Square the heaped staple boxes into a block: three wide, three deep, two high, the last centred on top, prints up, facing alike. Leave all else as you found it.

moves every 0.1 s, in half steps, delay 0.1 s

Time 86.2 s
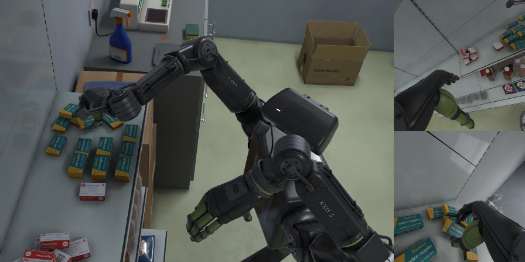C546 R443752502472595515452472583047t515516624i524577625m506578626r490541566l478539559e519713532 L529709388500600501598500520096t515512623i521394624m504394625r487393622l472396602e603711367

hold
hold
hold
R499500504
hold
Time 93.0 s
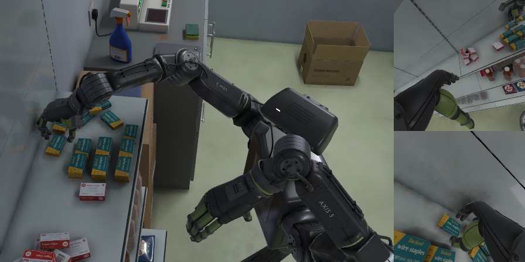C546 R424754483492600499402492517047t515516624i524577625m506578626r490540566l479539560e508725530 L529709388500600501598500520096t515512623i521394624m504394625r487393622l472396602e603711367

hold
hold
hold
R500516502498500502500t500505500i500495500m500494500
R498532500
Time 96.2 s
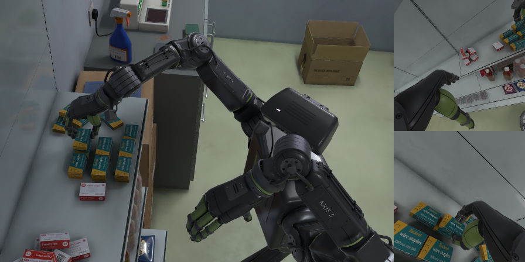C546 R441750483491600498400492505033t515522624i524570625m506569625r490542556l478542551e516719543 L529709388500600501598500520096t515512623i521394624m504394625r487393622l472396602e603711367

R503526496494494501500
R500526498496496501500
R500514500
R502504500
hold
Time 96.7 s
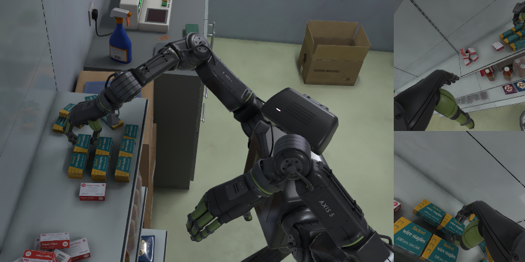C546 R441755482491599495400491503033t515522624i524570625m506569625r490542556l478542551e515722546 L529708388500600501598500520096t515512623i521394624m504394625r487393622l472396602e603711367

hold
hold
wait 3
R502498500
hold
R502498502
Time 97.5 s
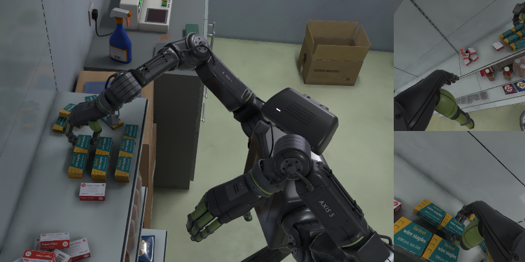C546 R441755482491599495400491503033t515522624i524570625m506569625r490542556l478542551e515722546 L529709388500600501598500520096t515512623i521394624m504394625r487393622l472396602e603711367

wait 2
R502498502t501505499i499497499m500497499
R502496502t501500500i500499500m500499500
Rt500498500i500502500m500502500
R504494501t500496500i500505500m500505500
R504482501t500495500i500508500m500509500r500499502l500499501
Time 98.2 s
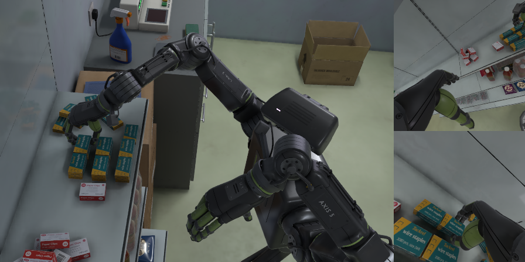C546 R441755482491599495400491503036t515520624i524571625m506570626r490542556l478542551e515722546 L529709388500600501598500520096t515512623i521394624m504394625r487393622l472396602e603711367

R505470505500496500500i500506500m500507500r500497503l500498505
R512468518500484500500t500498500m500504500r500499506l500499504
R520474531500472498500r500499504l501498504
R525488544503466496500r500500503l501499504e513512554
R526496548503464496500r500500502l501499504
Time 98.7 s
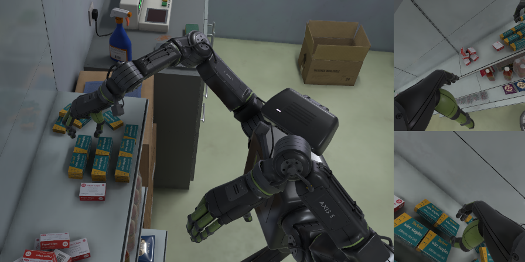C546 R444749485492600494401492488047t515515624i524578625m506578626r490540561l478539556e517723553 L529709388500600501598500520096t515512623i521394624m504394625r487393622l472396602e603711367

R528502548503464496500r500500502l500501503
R530504548503464496500r500500502l500500502
R530504546503464496500r500500502l500500501
R528504546502464498500r500500502
R528506546502464498500
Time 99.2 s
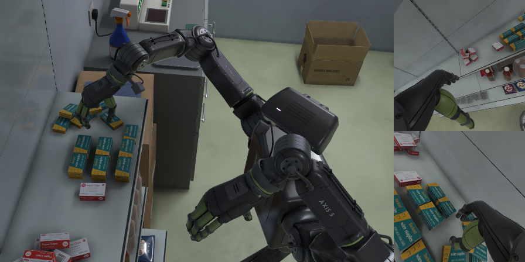C546 R451750498496600495410494456047t515515624i524578625m506578626r490540565l478539560e521731568 L529708388500600501598500520096t515512623i521394624m504394625r487393622l472396602e603710367

R528508544504466497500
R525512538504468497500
R520518529503472496500e509520523
R512512516500482498500
R505502505
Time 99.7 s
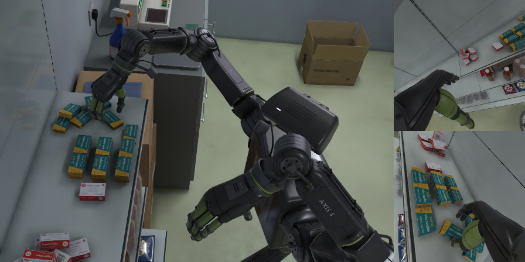C546 R457754508499600497426498432047t515515624i524578625m506578625r490540566l478539560e523737576 L529708389500600501598500520096t515512623i521394624m504394625r487393622l472396602e603711367

hold
hold
hold
hold
R502498498
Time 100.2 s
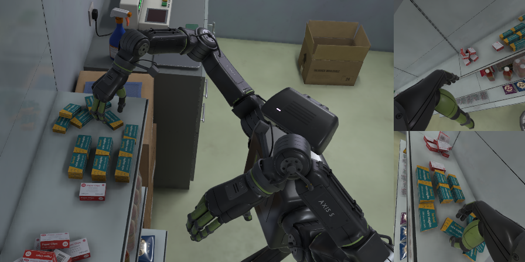C546 R458754508499600497427498431047t515515624i524578625m506578625r490540566l478539560e523737576 L529708388500600501598500520096t515512623i521394624m504394625r487393622l472396602e603711367

hold
hold
hold
R504516501t500505500i500495500m500495500
R504534501502500498500
R502528502t500505500i500495500m500495500
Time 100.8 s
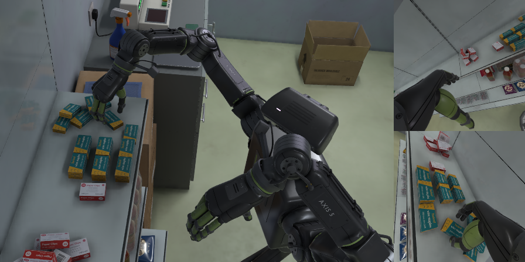C546 R458757508499600497427498431043t515517624i524575625m506576626r490540566l478539560e523739577 L529708388500600501598500520096t515512623i521394624m504394625r487393622l472396602e603711367

Rt500504500i500495500m500495500
R502500500t500504500i500496500m500495500
Ri500495500m500495500
Rt500501500i500499500m500499500
R502496500t500506499i499498500m500498499r500500499l500500499
R502484500t501511498i499497499m500496498r500500497l501500497
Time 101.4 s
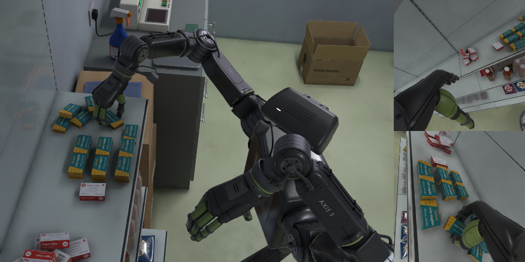C546 R458759508500600498427499431034t515520625i524570626m506570626r490540566l478539560e523739577 L529708388500600501598500520096t515512623i521394624m504394625r487393622l472396602e603711367

R502472500500504500500
R503472496500516500500t501511498i500494499m500494498r500500497l501501497
R503480490500528500500r500500497l501501497
R504486486500534502500
R502490482500536502500r500500497l500500498e508472487
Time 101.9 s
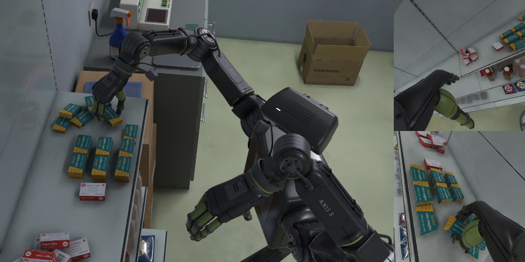C546 R457754507500600498418499443032t515522624i524569626m507570625r490540561l479540555e523735574 L529708389500600501598500520096t515512623i521394624m504394625r487393622l472396602e603711367

R503492480500536500500r500501497l500500498
R502494482500536500500
R502496482500536500500r500501498l500501498
R502494482500534500500
R502494482500534500500
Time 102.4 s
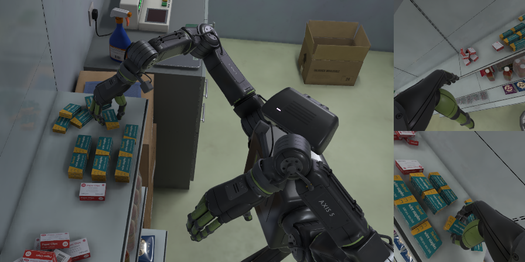C546 R457753502500600497404499473032t515522624i524569626m507570625r491541558l479540552e523728569 L529709388500600501598500520096t515512623i521394624m504394625r487393622l472396602e603710367

R502498482500536500500r499501499l500501499e500470468
R502502484500536500500e500472466
R502504486500532500500e500478470
R503504494500520500500r500502499
R502498498
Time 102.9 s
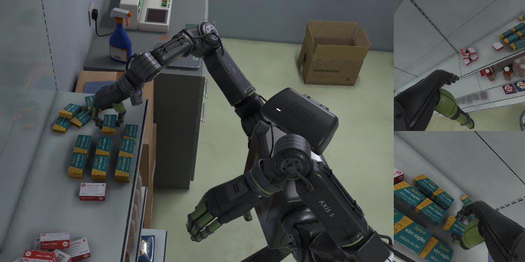C546 R457754497500600497400500503032t515522624i524569626m507570625r490542556l478542551e523722561 L529708388500600501598500520096t515512623i521394624m504394625r487393622l472396602e603711367

hold
R502498502500500500500
R502502502
R503514496496502501500
R501528490492502501500
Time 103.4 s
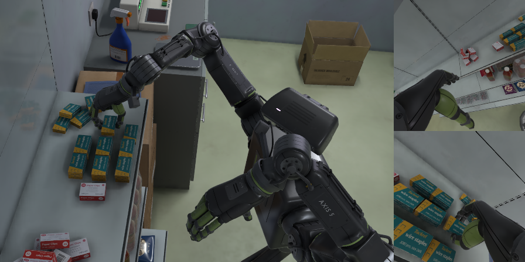C546 R457754497499600497400499505032t515522624i524569626m507570625r490543556l478542551e523722561 L529708388500600501598500520096t515512623i521394624m504394625r487393622l472396602e603711367

R501526490494500501500
R501514494
R502504498
hold
hold
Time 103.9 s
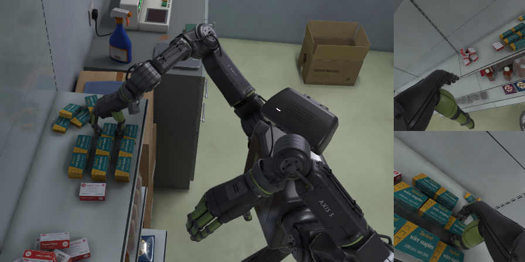C546 R457759495499600494400499505032t515522624i524569626m507570625r490543556l478542551e522724562 L529709388500600501598500520096t515512623i521394624m504394625r487393622l472396602e603711367

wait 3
R502498502
hold
hold
Rt500505499i499497499m500498499
R502496502t499500500i500499500m500499500
R504496503t500498500i500502500m500502500
R504494503t500496500i500505500m500504500
R504482501t500494500i500509500m500508500r500499502l500499501
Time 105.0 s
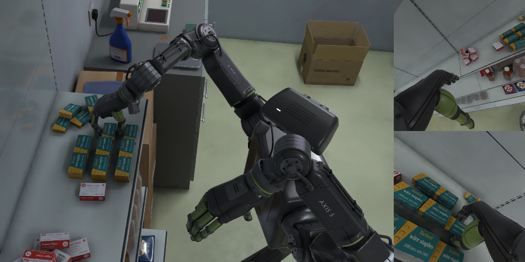C546 R457759495499600494400499505036t515520624i524571626m507571625r490543556l478542551e522724562 L529709388500600501598500520096t515512623i521394624m504394625r487393622l472396602e603711367

R501468504i500507500r500496504l501497503
R491462519502490500500t500498500i500503500m500504500r500499505l501498505
R479464540502478500500r500499503
R466474562502470500500r500501505l500500502e504522533
R458480577502466500500t500501500l500500502e503528535
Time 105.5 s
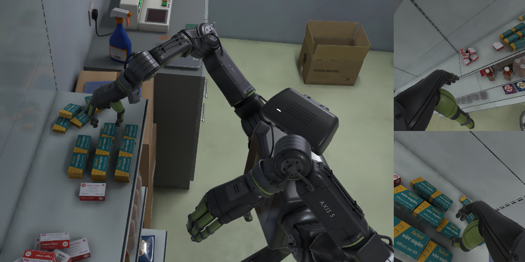C546 R454751501499600495400499495047t515515624i524578626m507578625r490541561l479539556e523726566 L529709388500600501598500520096t515512623i521394624m504394625r487393622l472396602e603711367

R457486581502466500500e498530530
R460490575504468501500r500500502l500500502
R470498557504474503500l500500502
R481508536502480502500r500499501
R492508517502490500500r500499501
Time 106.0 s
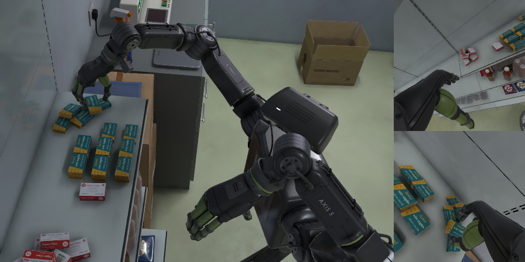C546 R443750520500600497405499468047t515516624i524578626m507578625r490541565l478539559e522733571 L529708389500600501598500520096t515512623i521394624m504394625r487393622l472396602e603710367

Rl501500501
hold
hold
hold
hold
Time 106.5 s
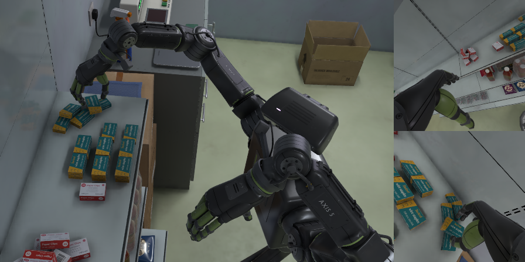C546 R443751521500600498406499465047t515516624i524578626m507578625r490540566l479539560e522733571 L529708389500600501598500520096t515512623i521394624m504394625r487393622l472396602e603710367

hold
R502496498
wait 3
R502516500498498500500t500505500i500494500m500495500
R502534500
R502528502t500505500i500494500m500495500
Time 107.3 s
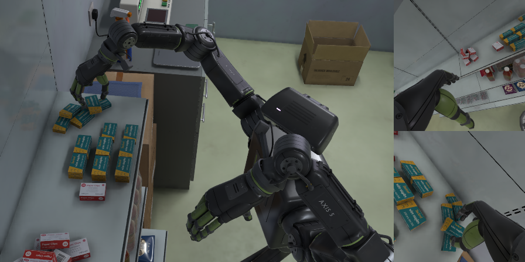C546 R442753521500600497407499464042t515518624i524575626m507576625r490540566l479539560e521735573 L529708388500600501598500520096t515512623i521394624m504394625r487393622l472396602e603710367

R502510500t500504500i500494500m500495500
Rt500504500i500494500m500495500
Rt500499500i500499500m500495500
Rt500502499i499497499m500499499
R502496500t501507499i499496499m499498499r500500499l500500499
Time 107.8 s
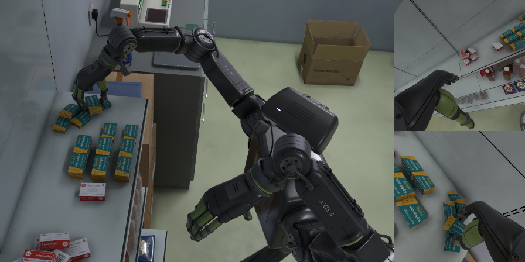C546 R442756521500600497407499464035t515520625i524570626m507570626r490540566l479539560e521736573 L529708388500600501598500520096t515512623i521394624m504394625r487393622l472396602e603710367

R502484500t501513498i499494499m499497499r500500497l500500497
R506470499l501500497
R520466486500508502500i499493499m500495499r500500497
R538468471500516500500r500500497l501501497e515472492
R558478455502522500500e521466493
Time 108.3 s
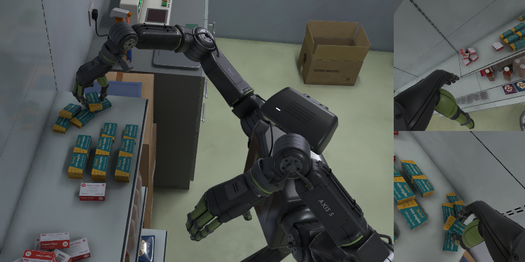C546 R445751519500600497405499468032t515522624i524569626m506570625r490540563l479539557e523732572 L528708389500600501598500520096t515512623i521394624m504394625r487393622l472396602e603711367

R572486443502526500500r500500497e521466493
R579492438500528500500r500500497l500500498e518466488
R577494439500528500500e517464480
R572496445500528500500r499501497l500500498
R565500450500524498500
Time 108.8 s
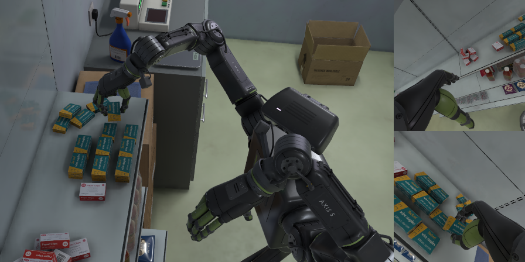C546 R463748503499600498400499492032t515522624i524569626m506570625r491540559l479540553e528723568 L529709388500600501598500520096t515512623i521394624m504394625r487393622l472396602e603711367

R551506462500518498500
R533514476500514500500r500501499l500501499
R517510490498508500500
R506502499
Rr500502499l500501499
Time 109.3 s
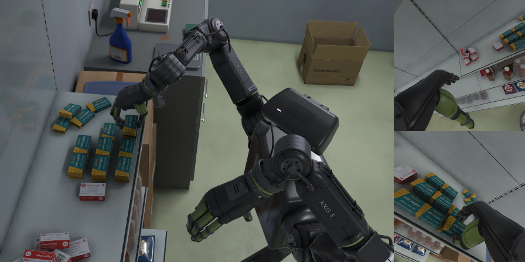C546 R473751495499600497400499505032t515522624i524569626m506570625r490541557l478541551e529719564 L529709388500600501598500520096t515512623i521394624m504394625r487393622l472396602e603711367

hold
R502500500
R503514496496500499500
R503526496494500501500
R502524498
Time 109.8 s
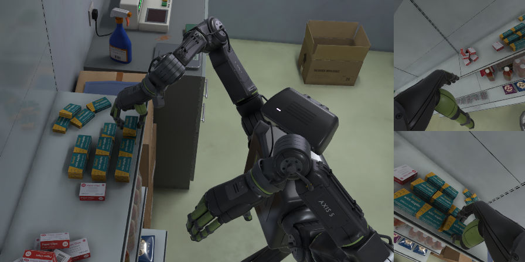C546 R473753495499600495400500505032t515522624i524569626m506570625r490543556l478542550e528721566 L529709388500600501598500520096t515512623i521394624m504394625r487393622l472396602e603711367

R502514500498500502500
hold
R502500500
hold
hold
R502496500t500508499i500495499m500497499
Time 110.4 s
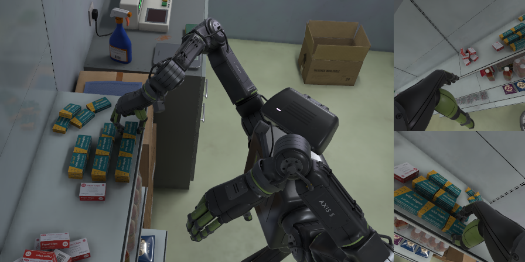C546 R472756494498600494400499505032t515522624i524569626m506570625r490543556l478542550e528722566 L529708388500600501598500520096t515512623i521394624m504394625r487393622l472396602e603711367

Rt500503500i500498500m500499500
R504496503t500499500i500501500m500501500
R504492503t500497500i500504500m500503500e506494499
R504480501t500495500i500505500m500505500e509490495
R502468502498502500500t501493499i500509499m500507499r500498504l500498504e507488493
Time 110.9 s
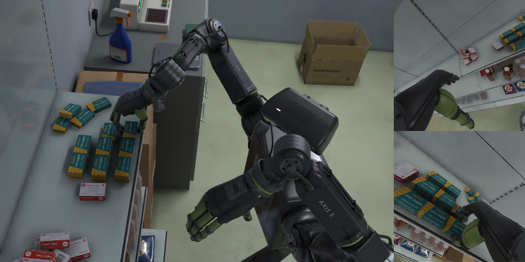C546 R472754494498600494400499505039t514519625i524572626m506573626r490543556l478542550e529720566 L529709388500600501598500520096t515512623i521394624m504394625r487393622l472396602e603711367

R489460509496504499500t501497500i500506500m500505500l500499503
R470458516492508501500r500498507l501498506
R443474531488510500500i500500499r500500504l501499503
R422490542486512500500t500501500i500499499r500500504l500500502
R409502547486514500500l500500502
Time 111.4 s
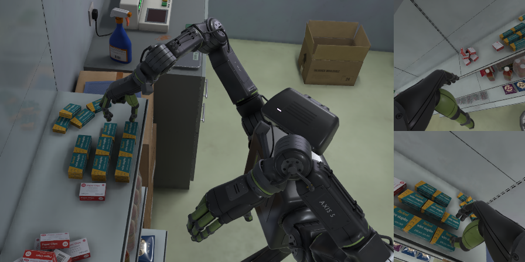C546 R461746500498599486401500513047t515515625i524578625m506578626r490541563l479539556e527722566 L529709388500600501598500520096t515512623i521394624m504394625r487393622l472396602e603711367

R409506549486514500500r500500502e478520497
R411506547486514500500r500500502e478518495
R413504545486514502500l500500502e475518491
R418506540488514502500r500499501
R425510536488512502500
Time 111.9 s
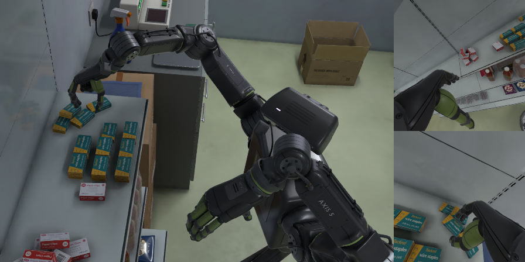C546 R436748512496596473403503525047t515516625i524578625m506578626r490541566l478539559e520727563 L529708389500600501598500520096t515512623i521394624m504394625r487393622l472396602e603711367

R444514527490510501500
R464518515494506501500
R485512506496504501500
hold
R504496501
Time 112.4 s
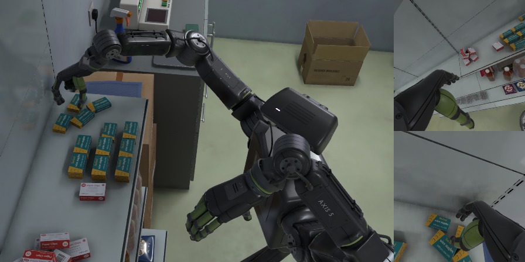C546 R427752516494594468405504530047t515516625i524578625m506578626r490540566l478539559e516731562 L529708389500600501598500520096t515512623i521394624m504394625r487393622l472396602e603711367

hold
R504496503502500500500
R504492513512496500500
R509490525523494497500
R513494536529494496500
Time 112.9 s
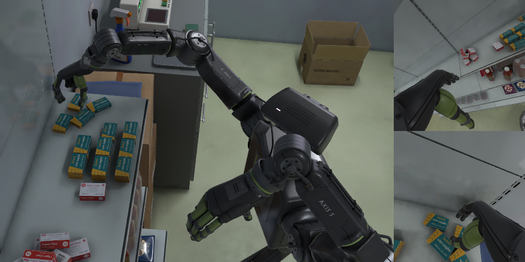C546 R428751519495597476404503528047t515516625i524578625m506578626r490540566l478539559e516730561 L529708388500600501598500520096t515512623i521394624m504394625r487393622l472396602e603711367

R515502540529494496500
R511510536527494497500e508490501
R510514528523494497500
R506510515514496498500
hold
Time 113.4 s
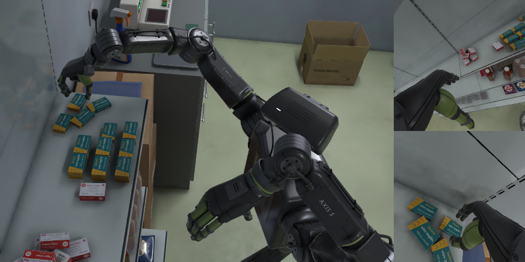C546 R430754528499600497403500524047t515516625i524578625m506578626r490540566l478539559e518728561 L529708389500600501598500520096t515512623i521394624m504394625r487393622l472396602e603710367

hold
hold
R504518499t500505500i500496501m500495500
R502534500
R502528502t500505500i500495500m500494500
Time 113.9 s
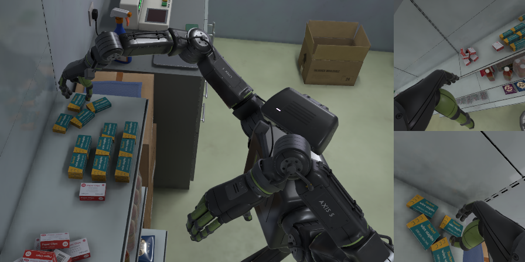C546 R430758528499600497403500524040t515519625i524575626m506574626r490540566l478539559e517729563 L529708388500600501598500520096t515512623i521394624m504394625r487393622l472396602e603711367

R502512500t500504500i500493500m500494500
Rt500504500i500493500m500494500
Rt500499500i500494500m500499500
Rt500503499i500498499m500498499
R502496500t500509498i499498498m500497498r500500498l501500498
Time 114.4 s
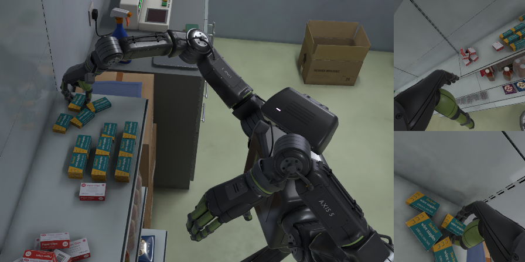C546 R430759528499600497403500524035t515519625i524569626m506570626r490540566l478539559e517730563 L529708388500600501598500520096t515512623i521394624m504394625r487393622l472396602e603711367

R502484500t501513498i499497499m500496499r500500497
R502468500i499496499m500496499l501500497
R504450501500498502500t501510498m500495499r500500497
R511440495500494502500i499494499r500500497l501500498
R527440475500492500500l500500498
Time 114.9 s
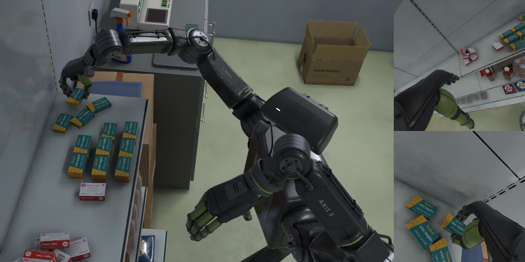C546 R430750528499600497402499522033t515522624i524570625m507570626r490540562l479539556e518728561 L529708389500600501598500520096t515512623i521394624m504394625r487393622l472396602e603711367

R546452456500490500500r500500497l500500498e516472488
R558474441502490500500e520476499
R565496434500490500500i500495499r500501497l500501498e517484506
R565508432500490500500e515488506
R565510434500490500500e512490502
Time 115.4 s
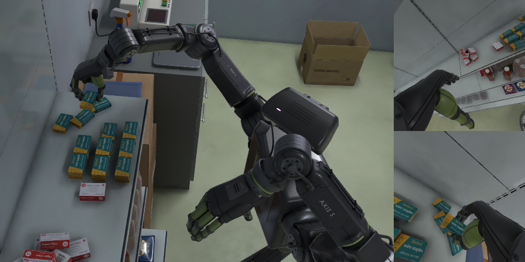C546 R445745512499600498401499513032t515522624i524569625m507570625r491541558l479540553e522722561 L529708388500600501598500520096t515512623i521394624m504394625r487393622l472396602e603710367

R560510439498490500500r499501498l500501498e510492499
R553514447498492498500e506492497
R541518461500494498500
R527518475500494500500r500502499
R513512490
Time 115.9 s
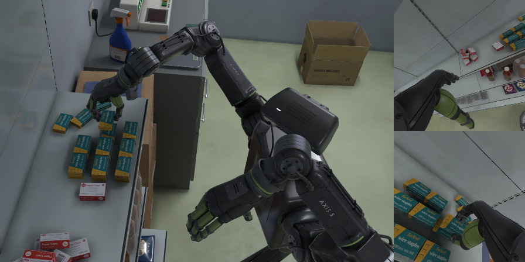C546 R457750499499600498400499505032t515522624i524569625m507570625r490542556l478541551e524721561 L529709388500600501598500520096t515512623i521394624m504394625r487393622l472396602e603711367

hold
hold
hold
hold
hold
R502514498
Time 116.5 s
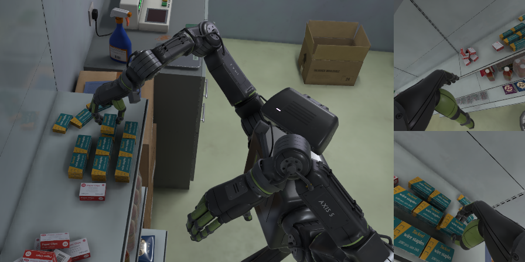C546 R457751498499600497400499505032t515522624i524569625m507570625r490543556l478541551e524721561 L529708388500600501598500520096t515512623i521394624m504394625r487393622l472396602e603711367

R503528496500500502500
R500526498
R502514500
hold
R504500501
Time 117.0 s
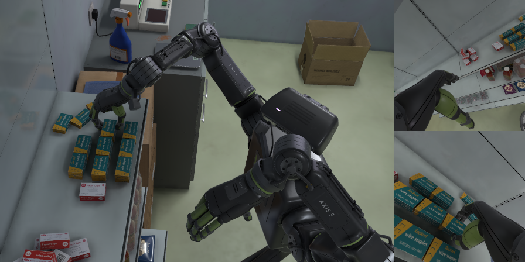C546 R457756498498600497400499505032t515522624i524569625m507570625r490543556l478541551e523723562 L529709388500600501598500520096t515512623i521394624m504394625r487393622l472396602e603711367

hold
R502498500
Rt501507499i499496499m499496499
Rt500503500i500499500m500499500
R502496500t500499500i500501500m500501500
Rt500497500i500503500m500503500
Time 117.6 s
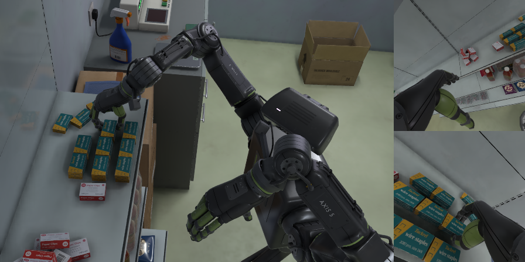C546 R457756497498600497400499505034t515521624i524570626m506570626r490543556l478541551e523723562 L529708388500600501598500520096t515512623i521394624m504394625r487393622l472396602e603711367

R504492501t500495500i500505500m500505500
R504482501t500494500i500507500m500508500r500498504l500500503
R502468502500502500500t500497500m500505500l500499503
R489460511500514500500r500498507l501498506
R471462520500528500500l500499503e500478468
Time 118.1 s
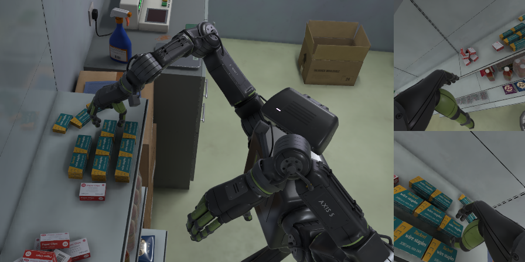C546 R456750498498600497400499509047t515515624i524578626m506578626r490541560l478540554e523721560 L529708388500600501598500520096t515512623i521394624m504394625r487393622l472396602e603711367

R456480528500536500500r500500504l500500503
R445498535500538500500r500500502l500500502
R438512538500538498500r500500502
R441518537500538500500r500500502
R454522530500534500500l500500501
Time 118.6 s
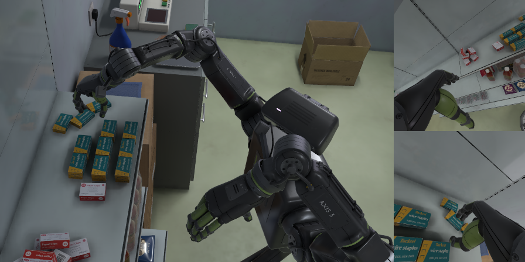C546 R441750507499600497409501543047t515516624i524578626m506578626r490540565l478540558e518720550 L528709388500600501598500520096t515512623i521394624m504394625r487393622l472396602e603710367

R469524524500526500500
R486514512500514500500
R497504506
Rl501499501
hold
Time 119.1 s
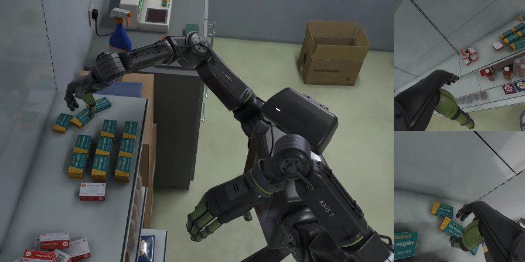C546 R436754510499600497415501553047t515516624i524578626m506578626r490541566l478539559e515722547 L529708388500600501598500520096t515512623i521394624m504394625r487393622l472396602e603711367

R502502500502500502500t500505500i500494500m500494500
R502518500
R502532500503502504500t500505500i500494500m500494500e501502506
R502526500t500504500i500494500m500494500
R502508500t500504500i500494500m500494500
